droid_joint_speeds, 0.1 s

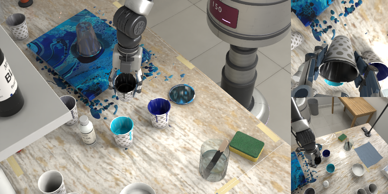R joints -6 59 78 -3 33 -39, 646 61 135, 18 -1 -98, -73 67 -14, 64. Torso joints 276. Camera 1056 825 1133, -34 -54 -77, -80 60 -6

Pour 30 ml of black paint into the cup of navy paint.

[-0.14, 0.01, -0.10, -0.37, 0.32, -0.22, 0.52, 0.000]
